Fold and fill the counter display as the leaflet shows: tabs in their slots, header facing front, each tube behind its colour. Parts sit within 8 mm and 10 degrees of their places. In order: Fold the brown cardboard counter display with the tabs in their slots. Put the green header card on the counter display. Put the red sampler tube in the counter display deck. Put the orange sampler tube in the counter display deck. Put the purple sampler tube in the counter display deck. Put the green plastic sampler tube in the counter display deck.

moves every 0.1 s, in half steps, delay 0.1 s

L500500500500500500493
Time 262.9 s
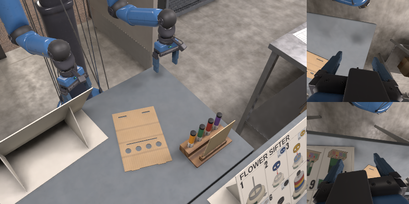C551 R436724430517598490555499583094e370691488 L523724478503599487581505558094e467690540

R494498502498496501500 L488500492496508501500
R487494506497492503497 L472502479491518502478
R481492508495486507500 L456502469485532504500
R479490509494480508495 L444502461478548508475
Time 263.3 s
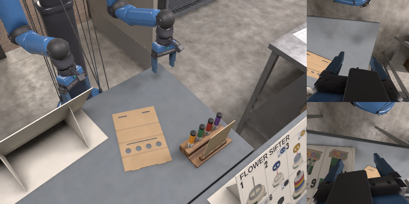C551 R434723431516598489552501586094e369691489 L519725475500599483587509549074e466690540

R476490509492474509500 L443502459474558509500
R476490509490470513500 L447504464471560509482
R476490509489466515497 L451502466471562509500
R476490509490464513494 L452500467471562509482
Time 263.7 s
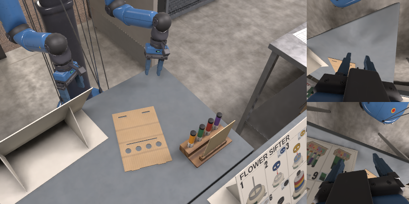C551 R429721433511598485532511594086e367691491 L506726467483593467598520505040e464691543

R476490509490464513500 L454500470471562509500
R477490506489466515500 L454500473471562511486
R478490508489466515500 L454498473471562511500
R476490509489464515500 L455498475471562509500
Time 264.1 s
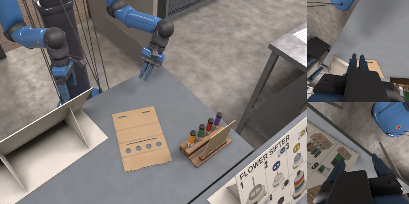C551 R424719435505598479504521598083e363691494 L496726460459583462587522455011e466690541

R476490509487464513500 L454500476471562509500
R476490509489468512500 L451500476471560509500
R478490508491472510500 L448498475474560509500
R478490508492476509500 L450500474474558509500
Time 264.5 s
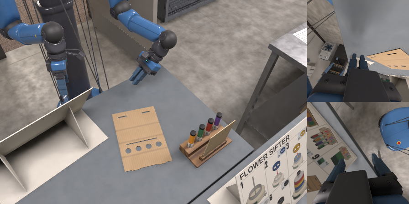C551 R418716437502595470474529592083e357690498 L484726454435570471550511414011e472689532

R480492507494480508500 L454502476478548508500
R484492506495486507500 L461500478484534506500
R488494505498492504500 L474500485491520502500
L488500495
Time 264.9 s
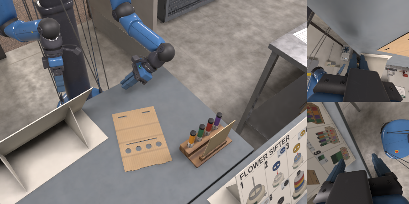C551 R415715438501594467462531587083e354689500 L476726449426564481525501403011e474687526

hold
hold
hold
hold
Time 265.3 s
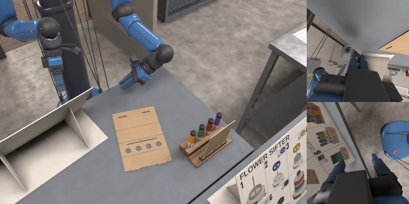C551 R415715439501595467462531587083e353689500 L475726449426564482524501403011e474687525

B501501502
B505508512
L503500500498500501500 B512519528
L508502501498500501500 B519531544
B523538555
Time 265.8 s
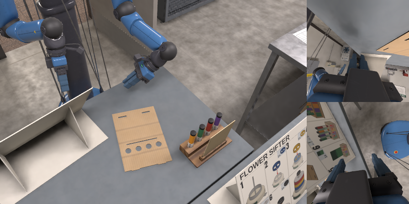C551 R421715439504595468459531586083e359689498 L482725452427565479528500404011e479687529

B524541558
B522538555
B518530544
R486498502499500498500 B511518528
